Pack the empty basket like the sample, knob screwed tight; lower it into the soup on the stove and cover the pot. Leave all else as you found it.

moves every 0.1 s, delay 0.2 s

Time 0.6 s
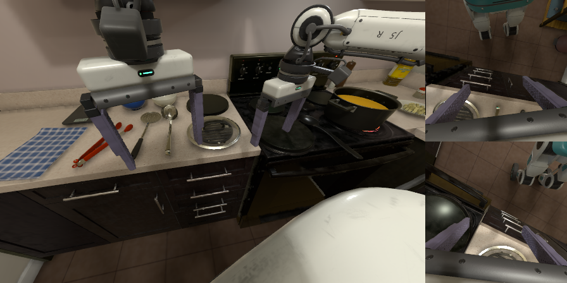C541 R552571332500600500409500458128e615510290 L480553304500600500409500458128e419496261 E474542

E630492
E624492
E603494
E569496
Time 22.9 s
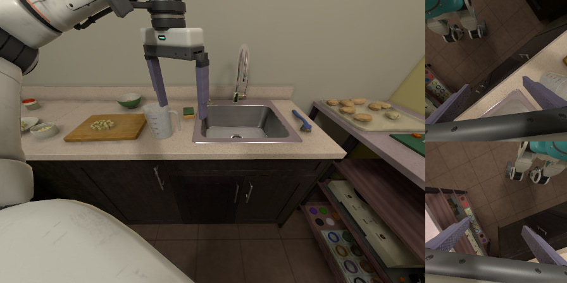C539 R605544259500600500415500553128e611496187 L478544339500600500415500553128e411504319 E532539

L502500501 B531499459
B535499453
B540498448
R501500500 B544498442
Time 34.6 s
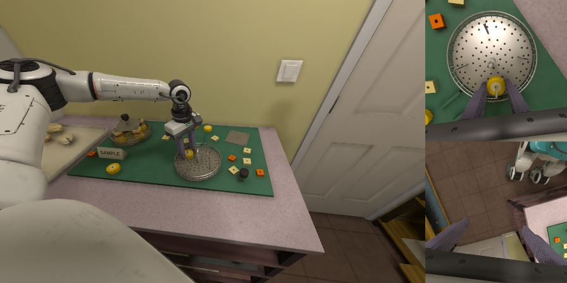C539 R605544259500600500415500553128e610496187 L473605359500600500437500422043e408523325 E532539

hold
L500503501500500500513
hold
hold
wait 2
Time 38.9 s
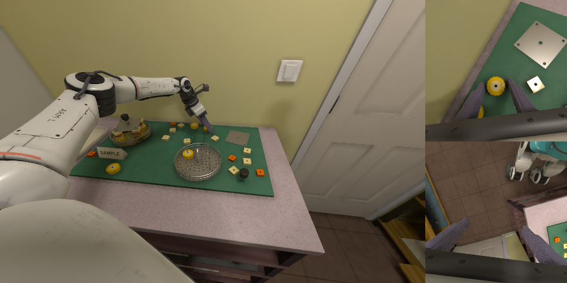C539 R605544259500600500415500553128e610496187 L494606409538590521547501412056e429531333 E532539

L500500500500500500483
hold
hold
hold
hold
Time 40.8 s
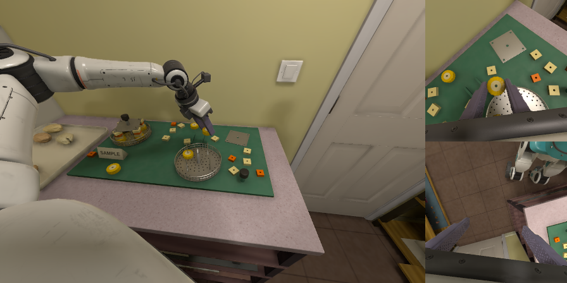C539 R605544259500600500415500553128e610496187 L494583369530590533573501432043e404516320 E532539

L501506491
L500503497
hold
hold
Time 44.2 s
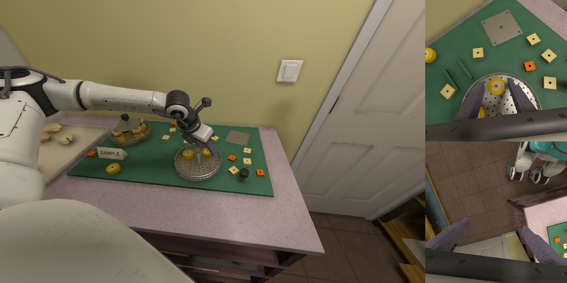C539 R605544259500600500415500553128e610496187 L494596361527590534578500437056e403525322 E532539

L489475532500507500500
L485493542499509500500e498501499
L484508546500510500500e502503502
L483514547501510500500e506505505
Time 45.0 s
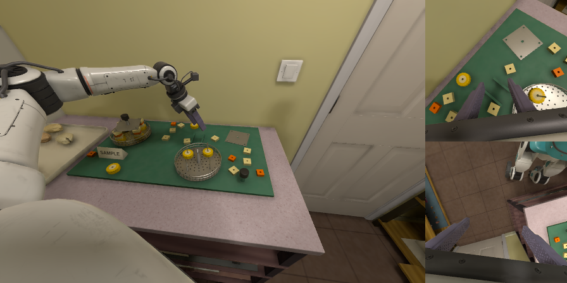C539 R605544259500600500415500553128e610496187 L482590395535590526560499420056e406526324 E532539

L484513543501509501500
L487511535501507500500
L491508525501505500500
L495504513
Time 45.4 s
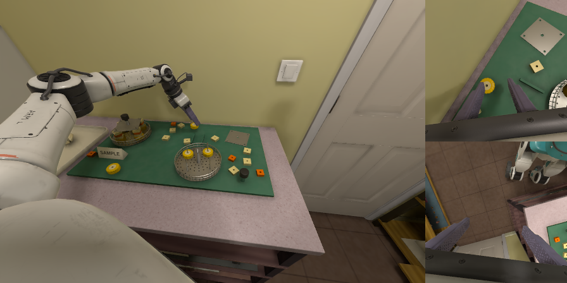C539 R605544259500600500415500553128e610496187 L476596413538590521549499413056e419531330 E532539

hold
L499500501
hold
hold
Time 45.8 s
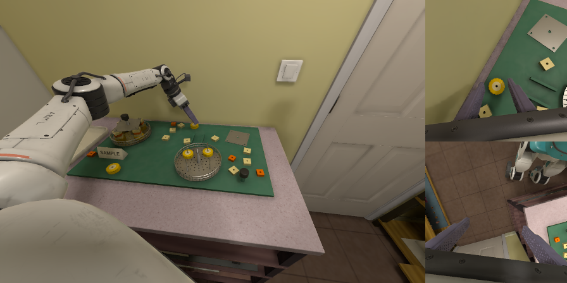C539 R605544259500600500415500553128e610496187 L475597416539590520547500412056e423532332 E532539

L501509500500501501500
L502517500
L502520500
L500518501
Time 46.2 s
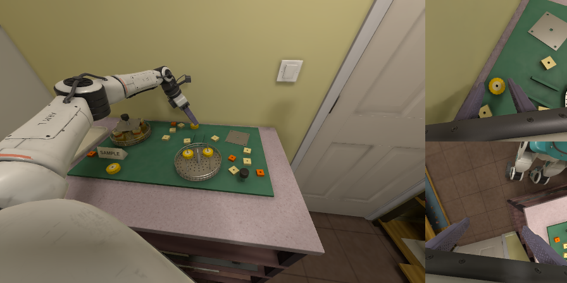C539 R605544259500600500415500553128e610496187 L475601416538590520546500411056e424534332 E532539

L500511500
hold
hold
hold
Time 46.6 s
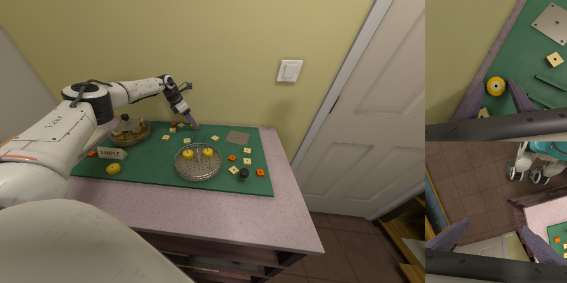C539 R604544259500600500415500553128e610496187 L475605416538590520546500411056e424536333 E532539

hold
L500500500500500500483
hold
hold
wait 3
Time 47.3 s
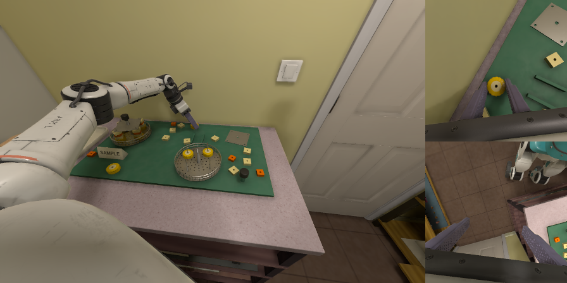C539 R605544259500600500415500553128e610496187 L475605416538590520546500411043e424536332 E532539

L500499500500500500495
L500491498500501500500
L502483493500503500500
L507480479500509500500
L511481465500515500500
L513483459500518499500
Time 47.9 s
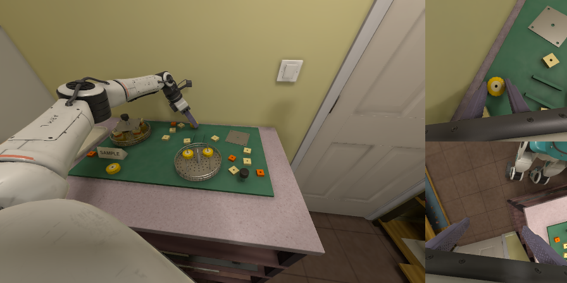C539 R605544259500600500415500553128e610496187 L476601414539590519543501410042e420533331 E532539

L513485458499519499500e481491491
L513487457499519500500
L513487457499519500500
L512487457499519500500
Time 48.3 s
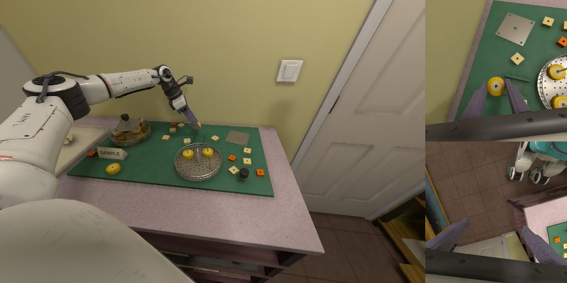C539 R604544259500600500415500553128e611496187 L481594396543590509518501402042e411530327 E532539

L512487458499519500500
L512487458499518500500
L513486458499518500500
L512487458499518500500
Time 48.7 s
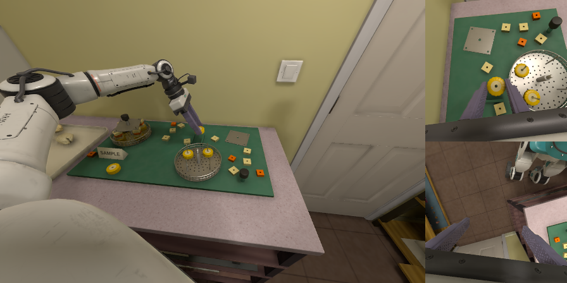C539 R605544259500600500415500553128e611496187 L487588377543590496489501401042e406529325 E532539

L512487458499519500500
L512487458499519500500
L512488458499518500500e502493500
L511492458499518500500
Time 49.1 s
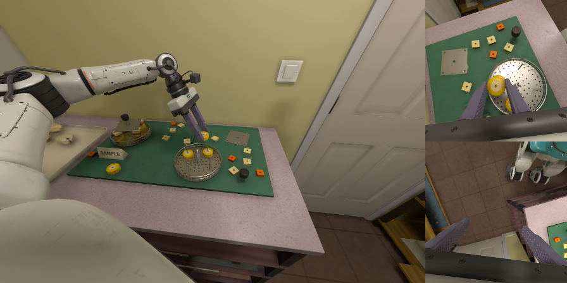C539 R605544259500600500415500553128e611496187 L492582358540590484462500408042e405527324 E532539

L510498461500517500500
L507508475499511500500
L503516489499505500500
L501512497
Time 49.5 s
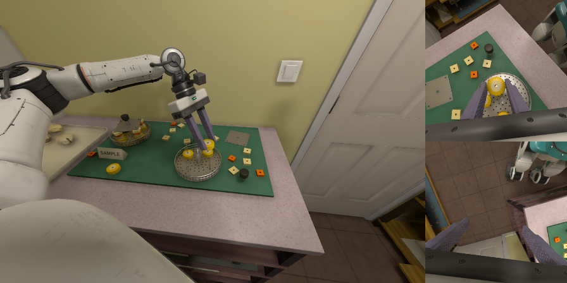C539 R604544259500600500415500553128e610496187 L496580341534590474439500420042e406526325 E532539

L500504499500501499500
hold
L500500500500500500500
L500501501
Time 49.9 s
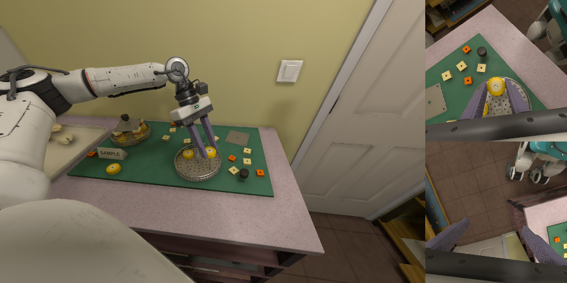C539 R604544259500600500415500553128e610496187 L497584339534590473437500422042e406527325 E532539

L500505500
L501509500
L501512500
L500514500
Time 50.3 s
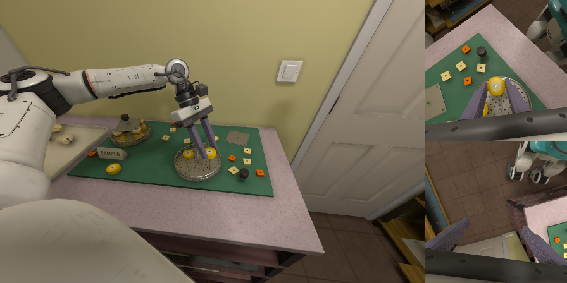C539 R605544259500600500415500553128e611496187 L497586339534590473437500422042e406528325 E532539

L499519500
L499525500
L500531501
L500533501
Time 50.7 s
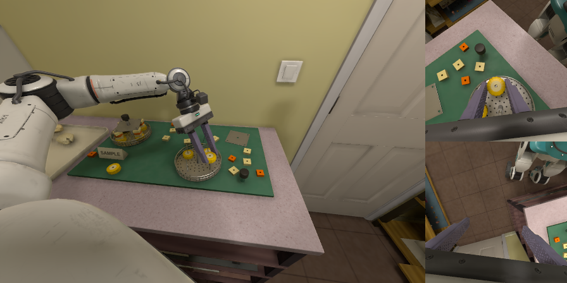C539 R605544259500600500415500553128e611497187 L497593340535590473437501422042e406531325 E532539

L500533500e501506501
L499532500e501506501
L500526501e501505501
L500518501
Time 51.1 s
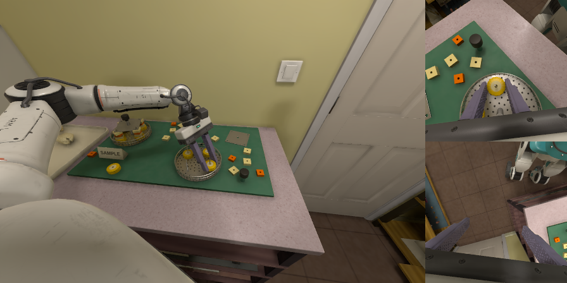C539 R605544259500600500415500553128e611496187 L497604340534590472437500422042e407533326 E532539

L499511501
L499505501
L499503500
hold
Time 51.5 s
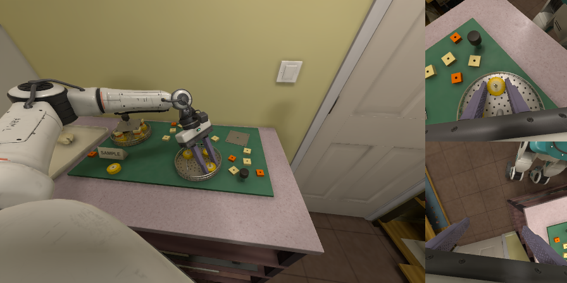C539 R605544259500600500415500553128e611496187 L497604339535590472437500422042e407533326 E532539

hold
L500503501500500501510
L500503501500500501509
hold
hold
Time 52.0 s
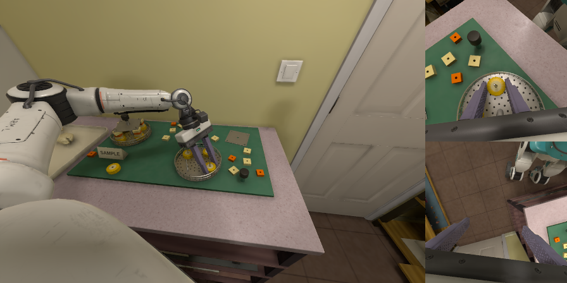C539 R605544259500600500415500553128e611496187 L497604339535590472437500422042e407533326 E532539

L500495500
L500487500
L499474500
L497460500
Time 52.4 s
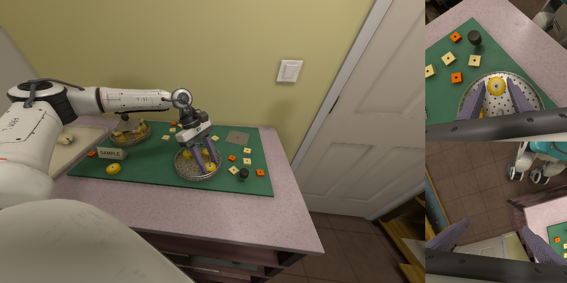C539 R604544259500600500415500553128e610496187 L497602339534590472437500422051e407532326 E532539

L488456501
L474462503
L463471505
L456480506
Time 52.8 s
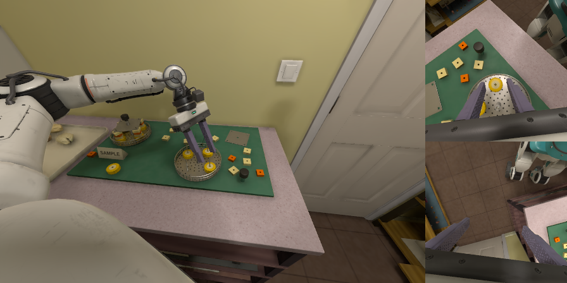C539 R604544259500600500415500553128e610496187 L493587340534590473437500422051e404529324 E532539

L452486506
L451489506500500501500
L458490505
L471493504
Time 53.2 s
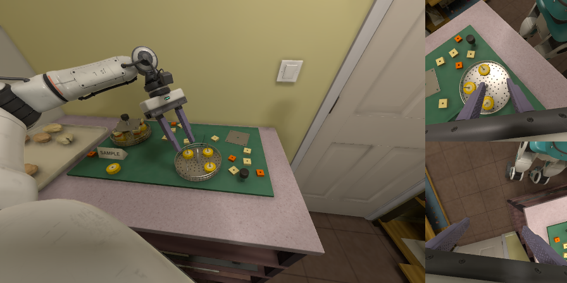C539 R605544259500600500415500553128e610496187 L470577343534590473437500422051e391532314 E532539

L483496503
hold
L499500500
hold
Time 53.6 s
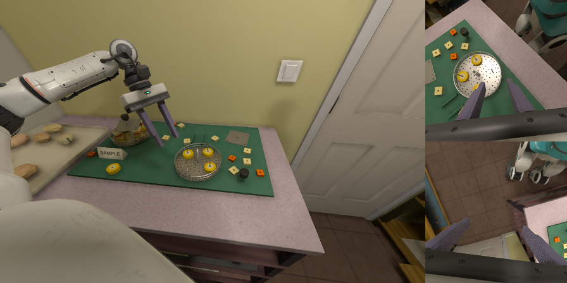C539 R605544259500600500415500553128e610496187 L462575344534590473437500422051e388533311 E532539

hold
B500500505
B500500519
B500500536
R499500501 B500500546
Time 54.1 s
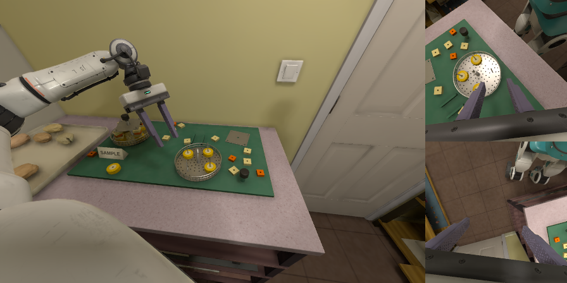C539 R604544259500600500415500553128e611496188 L462575344533590473437500422051e386533310 E532539

L498500500 B500500544
B500500531
L501500500 B500500513
R501500499 L502500500
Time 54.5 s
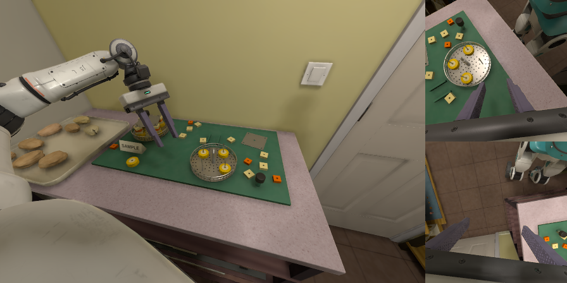C539 R604544259500600500415500553128e611496188 L461575344534590473437500422051e387533310 E532539

hold
hold
L500500500
hold
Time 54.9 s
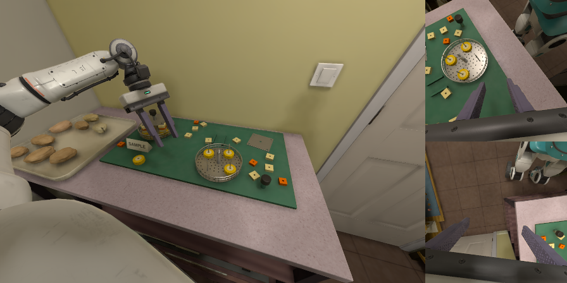C539 R604544259500600500415500553128e610496187 L461575344534590473437500422051e388533311 E532539

hold
L497494501500497502504
L493489502500494504500
L489495502500490507500
L486504503500486510500
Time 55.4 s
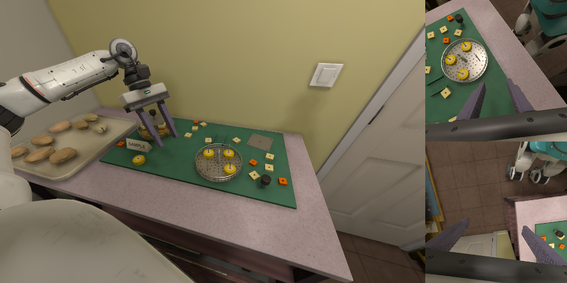C539 R604544259500600500415500553128e610496187 L461573345533591474440499420051e388532311 E532539

L484510504500485511500
L483512504501485511500
L482513503501485511500
L482513503500485511500
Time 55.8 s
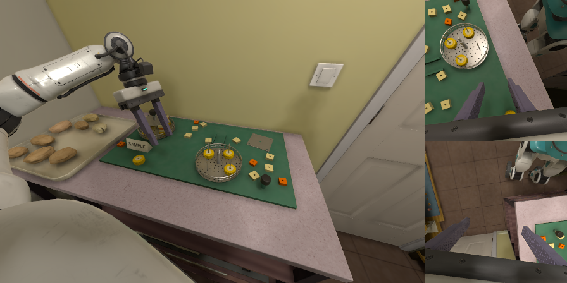C539 R604544259500600500415500553128e610496187 L454575346524595480458491410055e386533310 E532539

L483513504500484511500
L483513504500484511500
L483513503500485511500
L482512502501485511500
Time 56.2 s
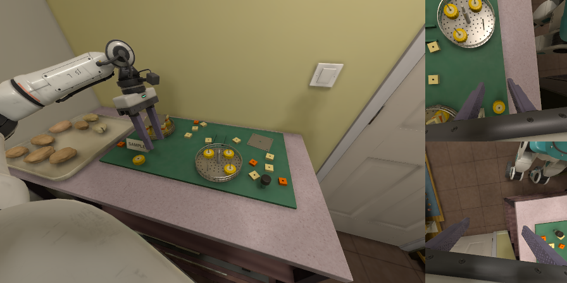C539 R604544259500600500415500553128e610496187 L447581348511598485483487402055e385534309 E532539

L483512502501485511500
L483512503500485511500
L483512503500485511500
L483512502500485511500
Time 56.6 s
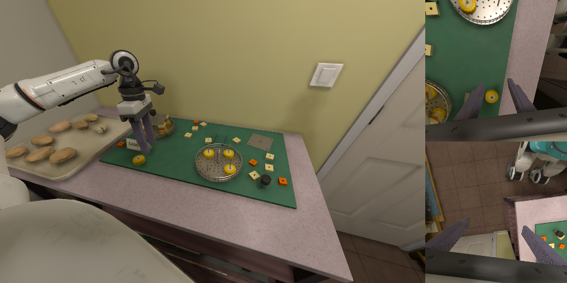C539 R604544259500600500415500553128e610496187 L439587349498599487508487401055e386534309 E532539

L483512502501485511500
L483511502501485511500
L483511502500485511500
L483511502500485510500
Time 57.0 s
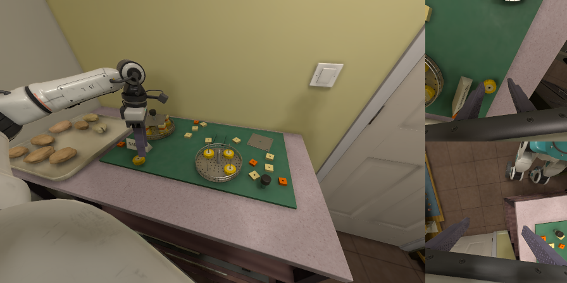C539 R604544259500600500415500553128e610496187 L431592350485598486533491406055e387535310 E532539

L485510502501486509500
L488508501501489508500
L493504500500494505500
L498502500
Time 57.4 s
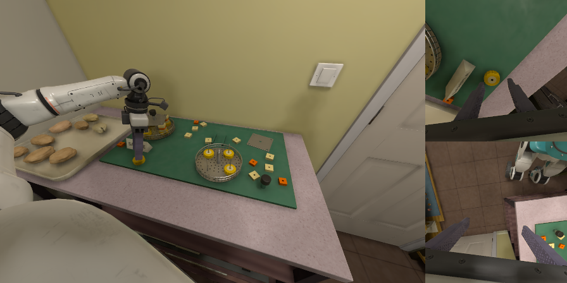C539 R604544259500600500415500553128e610496187 L424597351474595482554499416055e388535312 E532539

hold
hold
L500508502
L499516503
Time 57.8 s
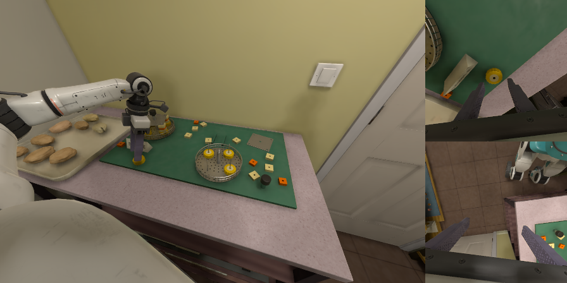C539 R604544259500600500415500553128e610496187 L423597351472594480557500418055e388535312 E532539

L499519502
L500517501
L500510500
hold
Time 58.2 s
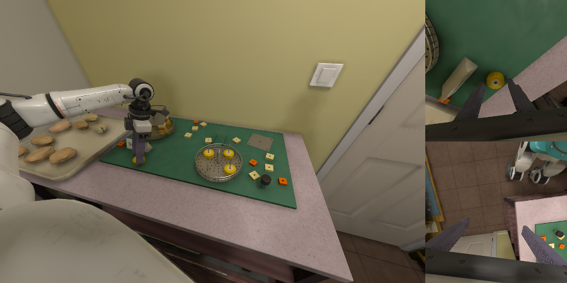C539 R604544259500600500415500553128e610496187 L423603352472594480557500418055e389536312 E532539

L500500500
hold
L500500500501501500483
hold
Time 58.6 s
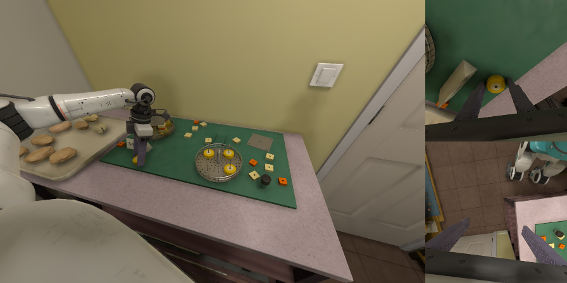C539 R604544259500600500415500553128e610496187 L423606352472594481556500417055e389537312 E532539

L500500500500500500500
hold
hold
hold
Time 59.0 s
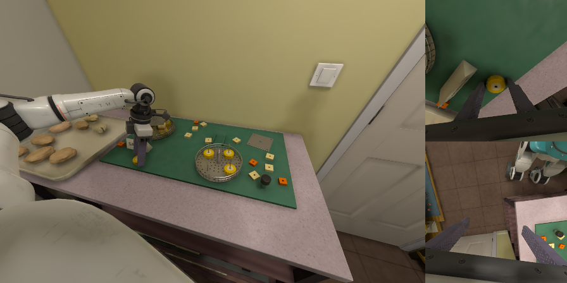C539 R604544259500600500415500553128e610496187 L423606352472594481556500417055e389537312 E532539

hold
hold
hold
hold
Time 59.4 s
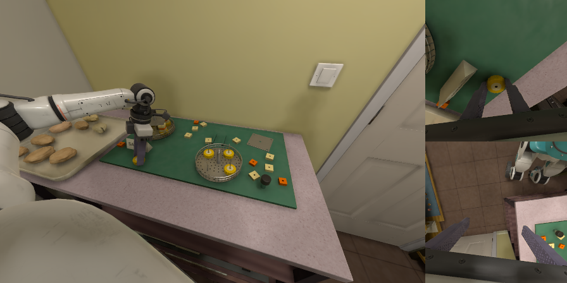C539 R604544259500600500415500553128e610496187 L423606352472594481556500417043e389537312 E532539

L501499500500500500494
L503491500e502495500
L508482499e503494503
L524479495500498500500e510492509
L540481492500497500500
L548483491500497500500
